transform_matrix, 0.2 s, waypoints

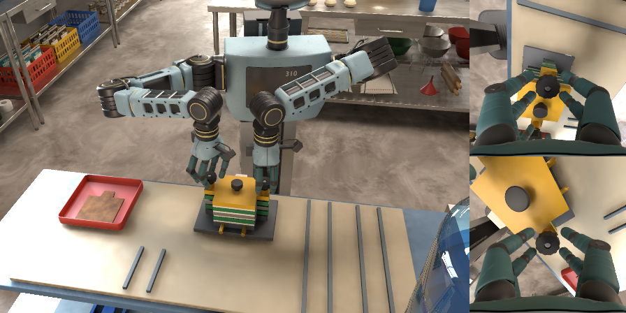R 397 -213 159, 0 0 -100, 71 -70 0, 38, tips 18 -27 131, 19 27 131, -19 27 131, -19 -27 131. L 428 -68 159, 0 0 -100, 100 0 0, 38, tips 19 27 131, 19 -28 131, -19 -27 131, -19 27 131. Base. Camera 1270 -171 897, -79 2 -61, 4 100 -1
right matrix: 0.701 0.713 -0.001 0.397 0.713 -0.701 0.000 -0.213 -0.001 -0.001 -1.000 0.159; gripper: 0.038; thumb: 0.018 -0.027 0.131; index: 0.019 0.027 0.131; middle: -0.019 0.027 0.131; ring: -0.019 -0.027 0.131
left matrix: 0.003 1.000 0.000 0.428 1.000 -0.003 0.002 -0.068 0.002 0.000 -1.000 0.159; gripper: 0.038; thumb: 0.019 0.027 0.131; index: 0.019 -0.028 0.131; middle: -0.019 -0.027 0.131; ring: -0.019 0.027 0.131
base: 0.000 0.000 0.000

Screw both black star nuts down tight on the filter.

right matrix: 0.079 0.997 -0.002 0.397 0.997 -0.079 0.000 -0.213 0.000 -0.002 -1.000 0.160
left matrix: -0.637 0.771 -0.002 0.427 0.771 0.637 0.002 -0.069 0.003 0.000 -1.000 0.159; index: 0.019 -0.027 0.131; middle: -0.019 -0.028 0.131; ring: -0.019 0.028 0.131
